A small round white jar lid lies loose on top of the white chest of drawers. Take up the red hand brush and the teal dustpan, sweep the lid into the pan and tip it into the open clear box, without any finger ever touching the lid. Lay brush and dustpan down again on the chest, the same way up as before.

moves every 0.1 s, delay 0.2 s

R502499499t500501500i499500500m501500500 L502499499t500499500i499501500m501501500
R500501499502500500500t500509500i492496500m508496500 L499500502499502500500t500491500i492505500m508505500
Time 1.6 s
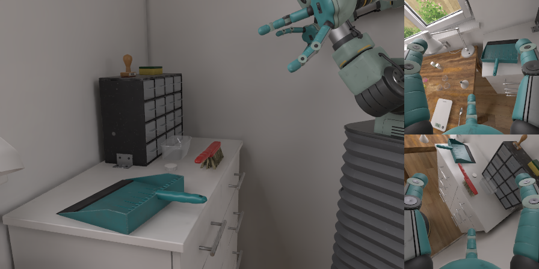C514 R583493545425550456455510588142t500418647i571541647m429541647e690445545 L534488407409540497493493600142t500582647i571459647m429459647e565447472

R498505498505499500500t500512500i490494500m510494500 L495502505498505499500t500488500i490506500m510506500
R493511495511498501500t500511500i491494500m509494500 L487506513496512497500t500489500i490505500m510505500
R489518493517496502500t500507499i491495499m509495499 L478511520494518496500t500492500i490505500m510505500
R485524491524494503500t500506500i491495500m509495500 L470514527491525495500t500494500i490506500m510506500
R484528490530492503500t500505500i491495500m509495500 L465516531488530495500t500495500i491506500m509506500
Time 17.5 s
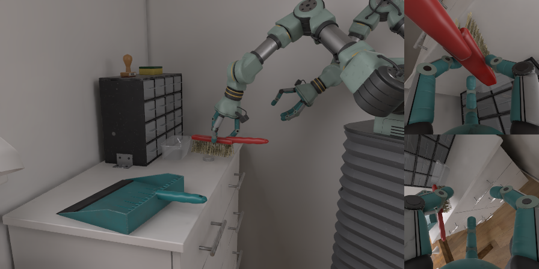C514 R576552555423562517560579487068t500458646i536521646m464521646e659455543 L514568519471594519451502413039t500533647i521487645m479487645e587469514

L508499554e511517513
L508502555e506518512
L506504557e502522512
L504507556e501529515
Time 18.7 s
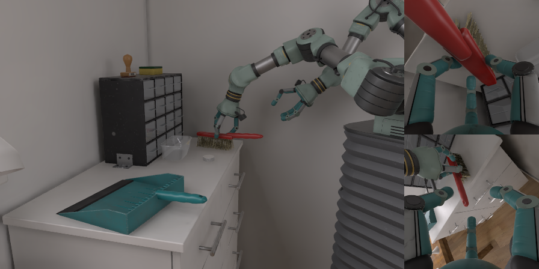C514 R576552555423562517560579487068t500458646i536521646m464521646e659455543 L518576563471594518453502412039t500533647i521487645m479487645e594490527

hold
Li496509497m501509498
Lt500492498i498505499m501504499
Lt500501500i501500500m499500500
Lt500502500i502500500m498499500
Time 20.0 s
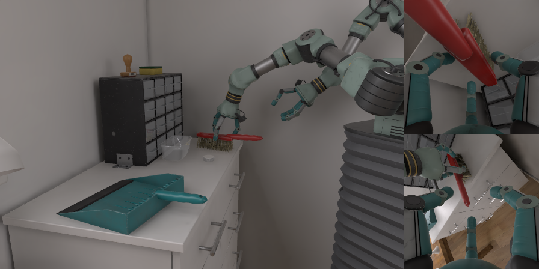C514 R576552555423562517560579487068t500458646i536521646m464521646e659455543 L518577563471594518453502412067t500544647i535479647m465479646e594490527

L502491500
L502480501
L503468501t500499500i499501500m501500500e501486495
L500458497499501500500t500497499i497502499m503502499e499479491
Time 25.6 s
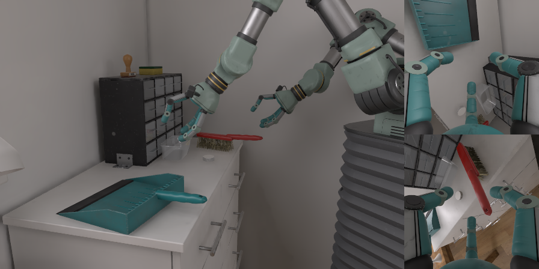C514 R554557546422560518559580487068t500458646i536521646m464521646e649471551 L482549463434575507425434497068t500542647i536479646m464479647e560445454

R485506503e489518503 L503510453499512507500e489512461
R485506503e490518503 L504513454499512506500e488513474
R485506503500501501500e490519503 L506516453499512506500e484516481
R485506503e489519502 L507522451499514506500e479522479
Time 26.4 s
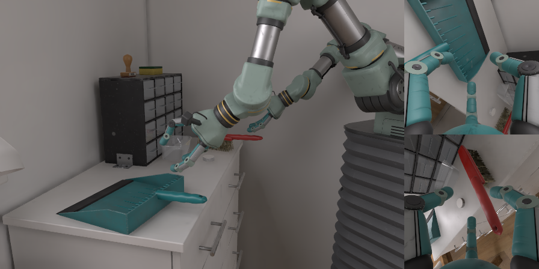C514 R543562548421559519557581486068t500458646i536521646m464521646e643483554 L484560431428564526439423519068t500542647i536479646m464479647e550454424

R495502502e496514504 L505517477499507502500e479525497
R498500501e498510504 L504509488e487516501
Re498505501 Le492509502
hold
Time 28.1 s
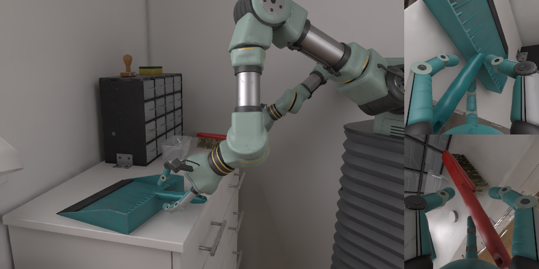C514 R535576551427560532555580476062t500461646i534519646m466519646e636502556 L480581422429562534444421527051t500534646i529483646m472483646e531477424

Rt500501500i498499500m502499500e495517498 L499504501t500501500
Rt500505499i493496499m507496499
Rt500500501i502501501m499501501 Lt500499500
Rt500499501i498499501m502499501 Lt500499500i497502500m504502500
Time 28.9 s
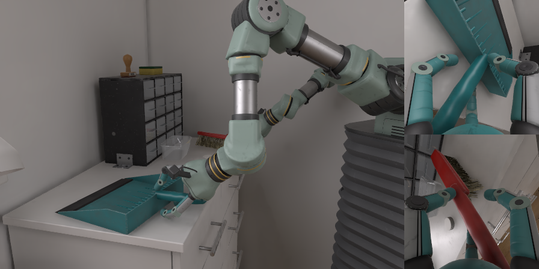C514 R535580552431562537554579471051t500462647i527515647m473515647e633511555 L479583423429562534445421527052t500538647i528484646m472484647e530480424

R500500499500500500500i495497500m505497500 Li496503500m505503500
Ri495497500m505497500 Lt500499500i496502500m505503500
Ri495497500m505497500 Li496502500m505503500
R501500500i495497500m505497500 Li496502500m505503500
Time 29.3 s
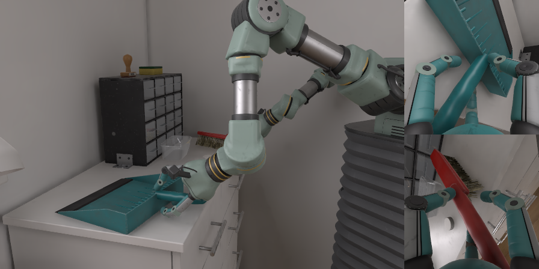C514 R534580552431562537554579471042t500462646i521512647m479512647e633511555 L479584423429562534444421527045t500538647i524487647m478487647e530480424

Ri495497499m505497499 Li496502500m505503500
Rt500500501i495497499m505497499 Lt500499500i496502500m505503500
Rt500500501i495497500m505497500 Li496502500m505503500
Rt500501500i496498500m504498500 Li496503500m505503500
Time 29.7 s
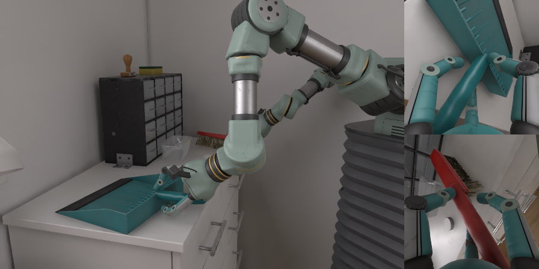C514 R534580552431562537554579471033t500462646i515509647m485509647e633511555 L479584423429562534444421527037t500539647i519489647m484491647e530480424

Rt500501499i496498500m504498500 Li496503500m505503500
Ri495498500m505497500 Li496503500m505503500
Ri496498500 Li495502500m505503500
Rt500500501i496497500m505497500 Li495502500m505503500
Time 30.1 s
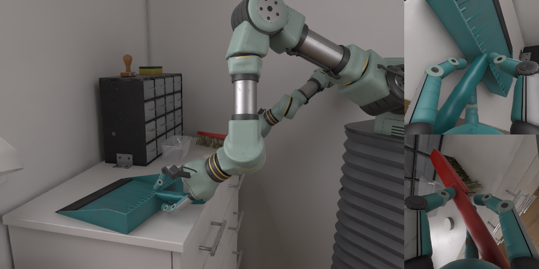C514 R534580552431562537554579471026t500461647i510506647m489506647e633511555 L479584423429562534444421527029t500539647i514492647m489494647e530480424

Rt500500501i499499499m501499499 Li495503500m505503500
Rt500506499i493496496m507496496 Li495503500m504502499
Rt500512497i488493492m512493492 Li495503500m502501499
Rt500515495i484491489m516491489 Lm503502498
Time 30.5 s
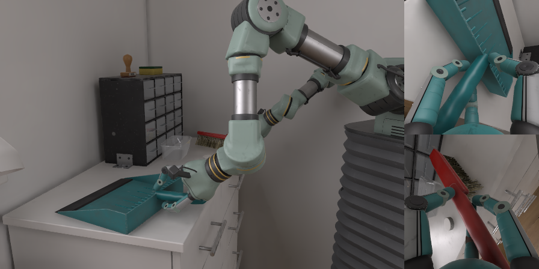C514 R534580552431562537555579471023t500461647i508505647m492504647e633511555 L479584423429562534444421527022t500539647i509495647m494496648e530480424

Rt500514496 Lt500493498i493504495m509505494
Rm514491490 Lt500488497i488507491m516509490
Ri485490490 Lt500485496i484509488m519511487
Lt500491498i490505493m513507492
Lt500494499i494503496m509505495
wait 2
R502498498 L501496500
R503497497500499500500e502505503 L501493501500501500500
R505495495500498500500e506506507 L502487505500504500500
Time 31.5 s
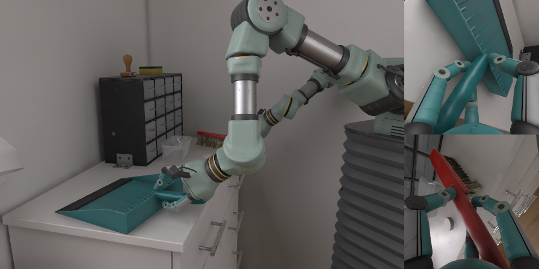C514 R534580552431562537554579471019t500463646i507504646m494504646e633511555 L479584423429562534444421527019t500538646i507496646m495497647e529480424

R508492494500496500500e506507509 L504482511500508501500
R510490493501496500500 L506481518500514501500i492505496
R510488492501495500500 L509483523500518501500
R510489490501495500500 L511488525501522501500
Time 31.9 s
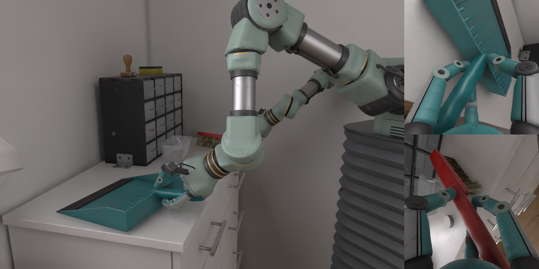C514 R535580550431562536556578472019t500463646i507505646m494504646e635512556 L479581425431562536445422529019t500536646i508495647m496496648e530478425

R508490489501494500500 L513493526501524501500
R507492488501493501500 L514496525501525501500
R506494488501493501500 L516497523500524501500
R506495488500492501500 L518498521500524501500
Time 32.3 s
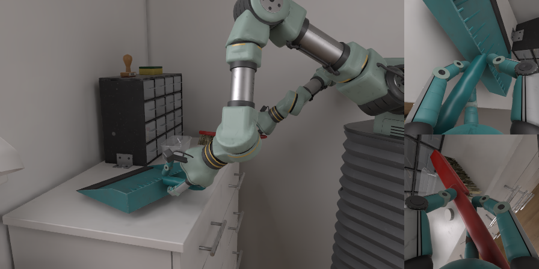C514 R538577547429563532558578476019t500464646i507505646m493504646e637510559 L482578433440562551453422541019t500536646i508495647m495496648e531476427

R505496488500492500500 L519498520500524501500
R505496487501492500500 L520498518501525500500
R504497487501492500500 L520499516501525500500
R503498488501492500500i486489489m514491491 L521501513501525500500
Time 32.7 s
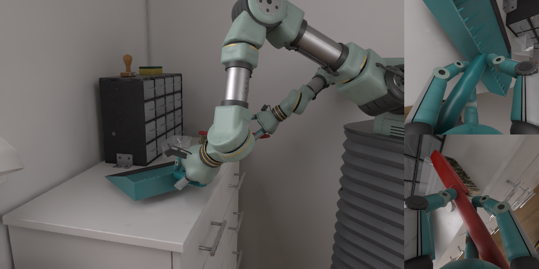C514 R539576543427563526560578481019t500464646i507505646m493504646e639509560 L488578441456563565466422553018t500536646i508495647m495495648e531477428

R503501489501493500500 L522502511500524501500
R502503491501493500500 L523504509501524501500
R501504492500494500500 L523505508501524501500
R500504493500495500500 L521507506501523500500
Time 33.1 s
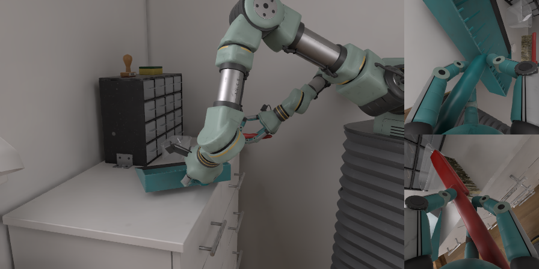C514 R540576539425563520562578487019t500464646i507505646m493504646e639508561 L494578446477563574482422560018t500536646i508495647m495496648e529479429

R500504494500496500500 L519509504500520500500
R501504494501496501500 L515509502500515500500
R501502496 L510508501501510500500
L506505501
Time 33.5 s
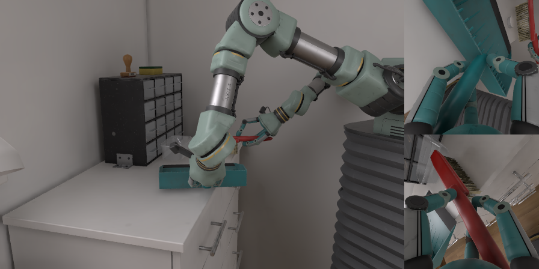C514 R539578537425564516563577491019t500464646i507505646m493504646e639509560 L502581449496563578498422563018t500536646i508495647m495496648e527483430

R502499499 Lt500494499i491506495m511507494
Lt500494499i492505495m510507494
hold
Lt500494499
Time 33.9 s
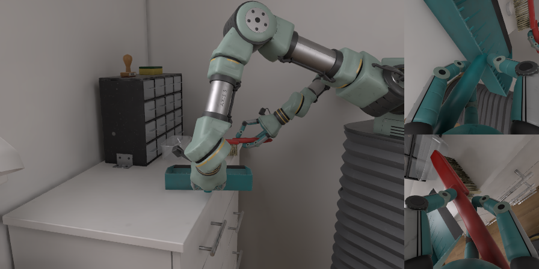C514 R539579536424563514563577493019t500464646i507505646m493504646e639510561 L504583450503562578504422562018t500537646i508496647m496497648e526485430

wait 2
R499498501506500498500
R498498502512499497500
R497498503515499496500e486491483
R498498497513498497500e489501488 L502501499500500500500
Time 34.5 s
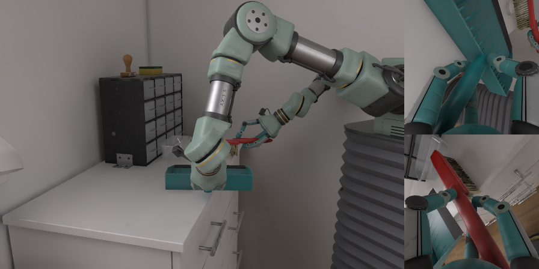C514 R539579536424564515563577494019t500464646i507505646m493504646e638510560 L504583450504562578504422562018t500537646i508496647m496497648e526485430

R499498471508494498500e488509488
R500498440504489500500e486520487 Lt500493499i491505495m511506494
R499495415501484500500e480517478 Lt500494499i492504496m509506495
R498492410500483500500e480522477
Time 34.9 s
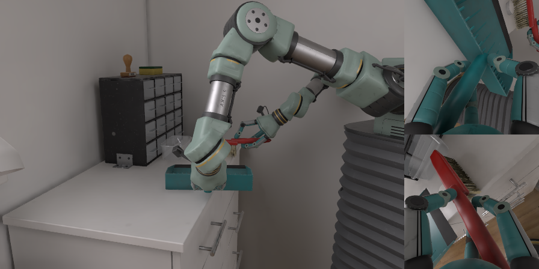C514 R538579535427564522567574507019t500464646i507505646m493504646e635508556 L504584450504562578504422562018t500537646i508496647m496497648e526486430

R498491429500486500500e484519481 Lt500493498i491505494m510506493
R500493455 Lt500491498i489505494m512507492
R501496481500496501500 Lt500490498i488506493m513507492
R502497495 Lt500493499i492504496m509505495
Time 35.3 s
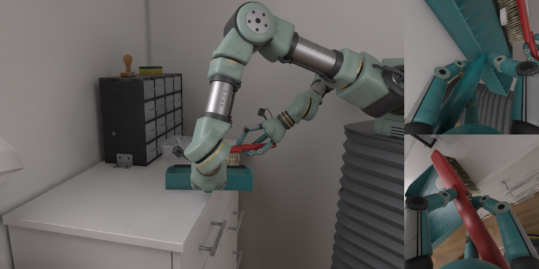C514 R537578508424564510565574519019t500464646i507505646m493504646e629515549 L504584449504562578504422562018t500538646i508496647m496498648e526486430

R502493505500500501500
R502486514499502501500 Lm509505494
R502478523500504500500 Lt500492499i491505495m511506494
R503473529500506500500 Li490505494m512507493
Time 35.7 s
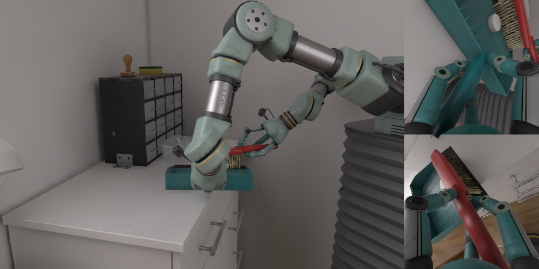C514 R537577503424564507564574521019t500464646i507505646m493504646e628516548 L504584449504563578504422563018t500538646i508496647m496498648e526485430

R504478531500508501500 Lt500490498i489506493m513507492
R505485534500511501500 Lt500489498i487506493m514508491
R506492542500515501500 Li486507492m515508490
R506494552500519501500 Lt500488497i485507491m516509489
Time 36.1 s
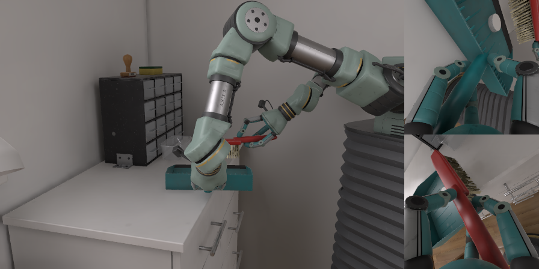C514 R537570512424564512565574517019t500464646i507505646m493504646e631510552 L504584449504563578504422562018t500538646i508497647m496498648e526485430

R505497560500521501500 Lt500487497i485508490m517510488
R502498561500521501500 Lt500486496i484509489m518510487
R495502559500520500500 Lt500490498i488506493m513507491
R489505553500518500500 Lt500494499i492503496m509505494
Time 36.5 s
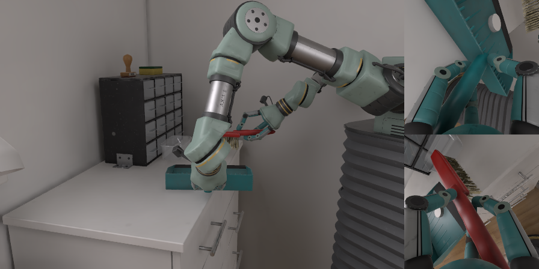C514 R539568528428564526567574504019t500464646i507505646m493504646e634508555 L504584449504562578504422562017t500537646i507497647m496498648e526485430

R486506544500515500500
R488505533501511501500
R493502520 Lt500492499i491505495m511506494
Lt500491498i490505494m512507493
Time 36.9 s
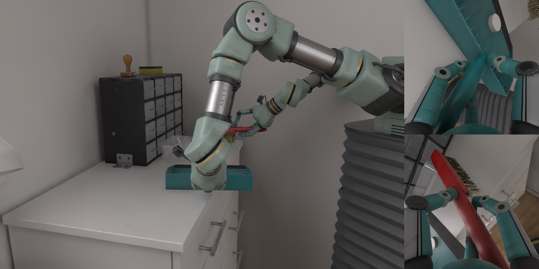C514 R536570547435565540567574490019t500464646i507505646m493504646e634510555 L504584449504563578504422562018t500538646i507496647m496498648e526485429

Lt500490498i489506493m513507492
Li488506493m514508491
Lt500489498i487507492m515508490
Lt500488497i486507491m516509489
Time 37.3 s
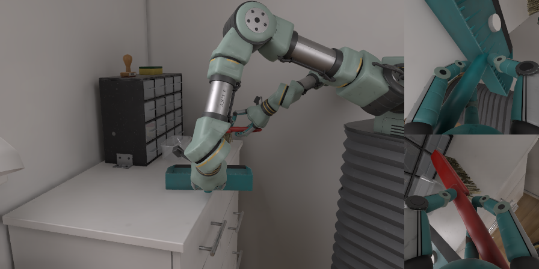C514 R534571552437564544566574487019t500464646i507505646m493504646e633512554 L504584449504562578504422562017t500537646i507497647m496498648e526485429

L501497499500500499500t500487497i485508490m517509488
L501492498500500497500t500489498i488506492m514508491
L499483497500500494500t500494499i492504495m509505494
L496471496500500491500t500494499
Ri486488489m513490491 L491459496499501487500i490506494m511508493
L486450496499502483500t500494498i489507493m513510491
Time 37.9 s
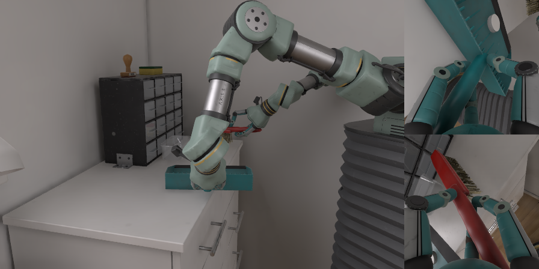C514 R534571552437564544566574487019t500464646i507505646m493504646e633512554 L504582449506563578502422563018t500536646i508495647m496496648e526485430

L480445498498502480500t500493498i488508492m514511490
L475444500496503479500
L472444503494503479500t500491498i486509491m515511489
L472445507493503481500t500490498i485509490m516512488
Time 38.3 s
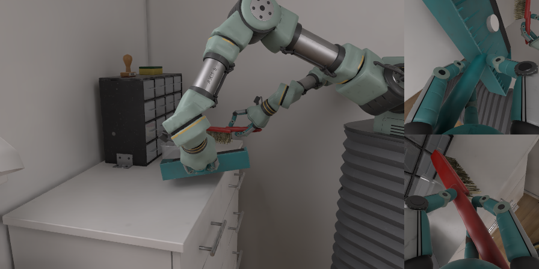C514 R534571552437564544566574487019t500464646i507505646m493504646e633512554 L500568448518562576490424564017t500535646i507495647m496496648e529479430

L474447512491502485500i484510489m517512487
L478449518490502491500t500489497i483511488m518513486
L482451524488503496500t500490497i485509491m516511489
L486454528487504500500t500495499i491506495m510508494e500498518
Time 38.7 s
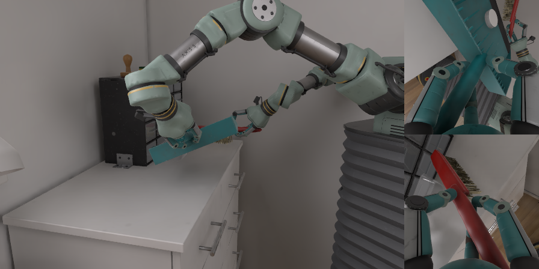C514 R534571552437564544566574487019t500464646i507505646m493504646e633512554 L490551450534563570476434571017t500535646i507495647m496496648e529478428

L489459530487505503500
L493464529488506507500
L497471528489507510500t500494499i489507494m512509492
L501477526490509513500t500493498i488508493m513510491
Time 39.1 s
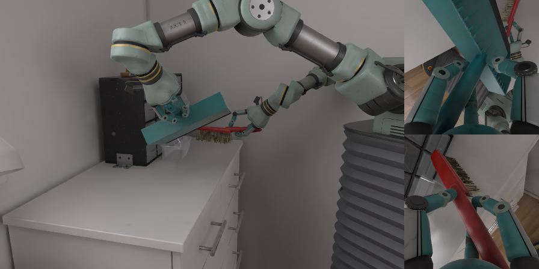C514 R534571552437564544566574487019t500464646i507505646m493504646e633512554 L484536458539572558478446582018t500535646i508495647m496496648e530476434

L504482525491510516500t500492498i487509492m514510490
L506485525491511517500t500491498i486509491m515511489
L507486524491511518500t500490497i485510490m516511488
L507487524491511518500t500489497i484510489m517512487e524480545
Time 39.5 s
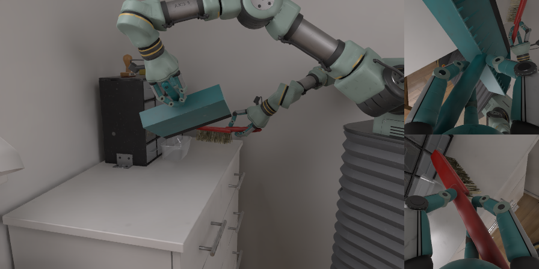C514 R534571552437564544566574487019t500464646i507505646m493504646e633512554 L483529466533583544493456589017t500535646i508495647m496496648e534469446

L506488522491510517500t500488497i483511489m518512487e525484542
L506489520492510516500i482511488m519513486e523487537
L505491516493508513500e519492531
L505492512495506510500e514495522
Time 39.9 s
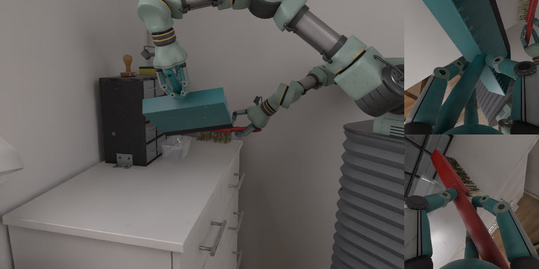C514 R534571552437564544566574487019t500464646i507505646m493504646e633512554 L484525474520593531512466593017t500534646i507495647m496496648e543461462

L504494507497504506500
hold
Rm513491492
hold
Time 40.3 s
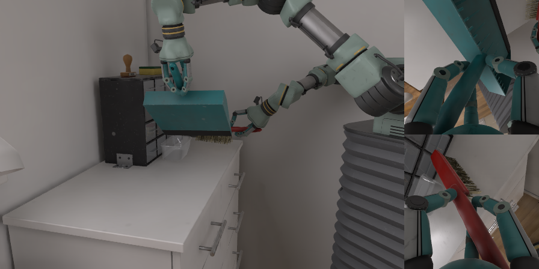C514 R534571552437564544566574487019t500464646i507505646m493504646e633512554 L484523479510597523523476594016t500534646i507495647m496496648e550458471

hold
hold
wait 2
L503497499
hold
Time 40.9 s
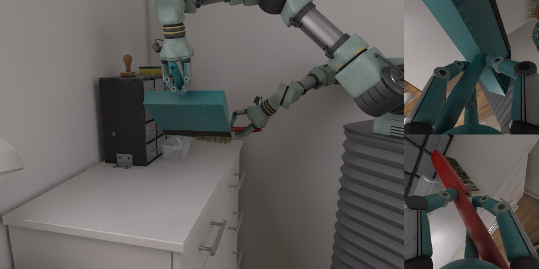C514 R534571552437564544566574487019t500464646i507505646m493504646e633512554 L485523479509597522524476594016t500534646i507495647m496496648e550458471

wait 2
L503496503499500501500
L504493507496501503500
L505489515492501504500
L507486522488502506500
L508484528485502506500
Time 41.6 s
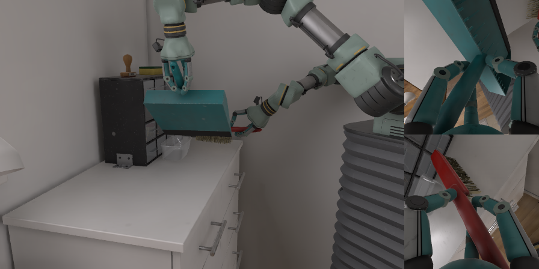C514 R534571552437564544566574487019t500464646i507505646m493504646e633512554 L485523480508597521525478594016t500534646i507495647m496496648e551457473

L510483531484501506500
L511484531484500505500
L511485531484500505500
L511487531484500504500
